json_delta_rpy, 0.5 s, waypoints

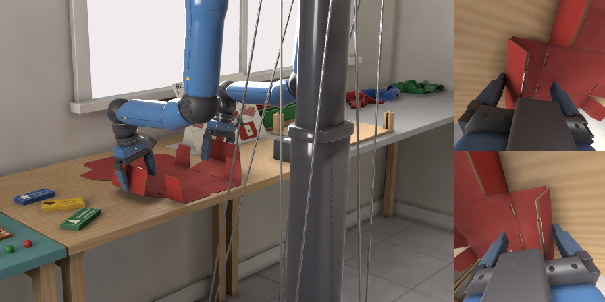R 417 -153 50, 0 26 -97, 1 -97 -26, 94. L 415 173 51, 0 -25 -97, 1 -97 25, 94. Base. Camera -1091 1334 675, 67 -69 -27, -71 -70 1

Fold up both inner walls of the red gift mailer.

{"right": {"position": {"x": -6.8, "y": 35.4, "z": 40.0}, "rotation": {"roll": 1.5, "pitch": 0.3, "yaw": 0.0}}, "left": {"position": {"x": -0.4, "y": -42.4, "z": 40.0}, "rotation": {"roll": -1.3, "pitch": 0.0, "yaw": -0.2}}, "base": {"forward": -0.1, "left": -0.1, "turn_left": 0.0}}
